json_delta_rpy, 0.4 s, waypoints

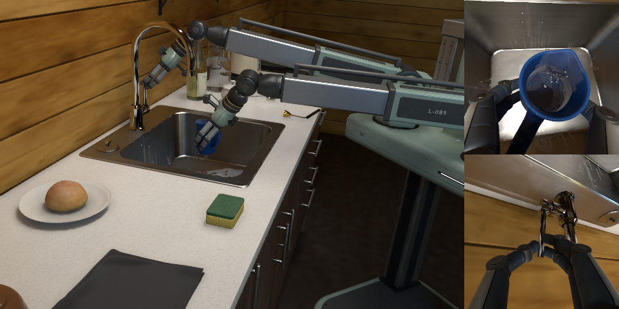R 746 -628 1053, 63 -26 -73, 34 94 -5, 2, tips 0 -12 144, 12 8 146, -12 7 146. L 640 -374 930, 29 -45 -84, -79 -61 5, 64, tips 0 46 145, 12 -35 147, -12 -36 146. Camera 1214 828 1463, -45 -80 -40, -88 46 6

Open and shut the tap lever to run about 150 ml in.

{"right": {"position": {"x": -0.4, "y": -0.2, "z": 0.4}, "rotation": {"roll": -0.3, "pitch": 0.6, "yaw": 0.1}, "grip": 0.00, "thumb": {"thumb_x": 0.0, "thumb_y": 23.8, "thumb_z": -13.8}, "index": {"index_x": 0.0, "index_y": -22.0, "index_z": -12.0}, "middle": {"middle_x": 0.0, "middle_y": -19.8, "middle_z": -10.9}}, "left": {"position": {"x": 15.9, "y": -66.1, "z": -3.6}, "rotation": {"roll": -17.0, "pitch": -2.9, "yaw": 11.0}, "grip": 0.40, "thumb": {"thumb_x": 0.0, "thumb_y": -31.6, "thumb_z": -5.9}, "index": {"index_x": 0.0, "index_y": 25.1, "index_z": -5.7}, "middle": {"middle_x": 0.0, "middle_y": 25.4, "middle_z": -5.9}}}
